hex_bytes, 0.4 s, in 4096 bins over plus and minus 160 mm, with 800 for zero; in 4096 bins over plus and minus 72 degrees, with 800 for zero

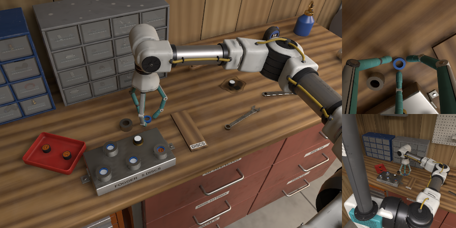R -54 712 668, 0 100 0, 76 0 -65, 39, tips 0 -26 200, 23 13 200, -23 13 200. Camera 725, 3 72 69, 100 -4 0

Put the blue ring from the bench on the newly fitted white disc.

801809806800800800D5980084D8007CC7E37FF8417D67FE
